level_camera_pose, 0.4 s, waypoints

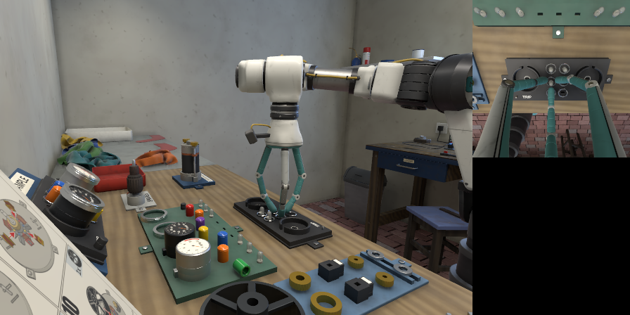R 102 241 605, 0 100 0, 4 0 100, 19, tips 0 -16 200, 14 8 200, -13 8 199. Camera 1126, 0 20 98, 100 -1 0
R526560401500600500504500600019t500500500i500500500m500500500

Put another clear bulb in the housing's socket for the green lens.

R514554402500600500504500600019
